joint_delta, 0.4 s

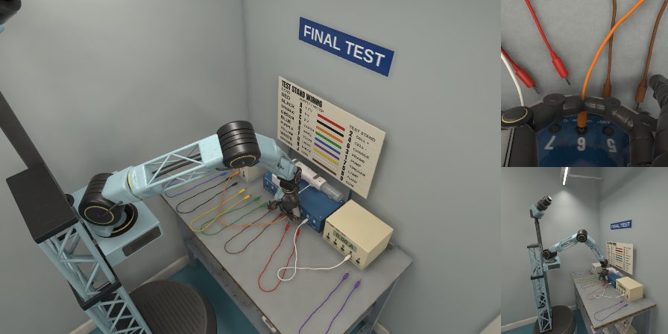R joints 40 62 30 96 -49 35 -72, 717 -224 34, 1 0 -100, 0 100 0, 0, tips 0 -13 159, 30 95 176, 0 7 161, -30 95 176. Torso joints 629. Camera -34 -911 1326, 45 56 -69, 76 -65 -4

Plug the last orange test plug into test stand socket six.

R500499502498502502499501t500506497i500500500m500491495r500500500
